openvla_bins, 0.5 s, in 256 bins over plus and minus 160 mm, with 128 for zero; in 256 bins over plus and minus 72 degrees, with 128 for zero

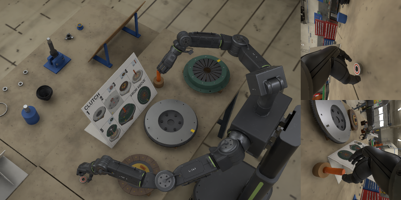R 73 -173 1979, -44 32 84, -35 80 -49, 40, tips 13 13 104, 18 66 105, 3 65 105, -10 66 102, -23 68 91. L -328 380 1802, -30 79 54, 77 54 -36, 31, tips 13 -9 104, 13 -69 105, 5 -37 62, -8 -34 55, -18 -33 50. Base. Camera 1752, -2 -53 -85

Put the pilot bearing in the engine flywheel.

128 128 128 128 128 128 126 128 128 128 128 128 128 128 128 128 128 128 128 128 128 128 126 133 132 128 128 128 100 128 128 128 128 128 128 128 128 128 128 128 128 128 128 128 128 128 128
